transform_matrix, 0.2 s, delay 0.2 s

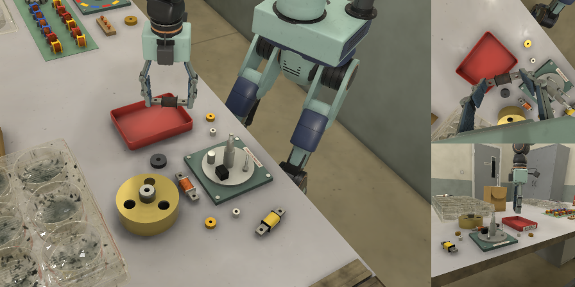R 499 -70 110, -1 0 -100, -58 81 1, 83. Base. Camera 1084 451 755, -59 -39 -71, -59 80 5
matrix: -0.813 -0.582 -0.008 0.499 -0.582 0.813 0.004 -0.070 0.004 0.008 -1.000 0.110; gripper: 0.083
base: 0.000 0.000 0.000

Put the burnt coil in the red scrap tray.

matrix: -0.592 -0.806 -0.001 0.504 -0.806 0.592 -0.006 -0.125 0.006 -0.003 -1.000 0.086; gripper: 0.076
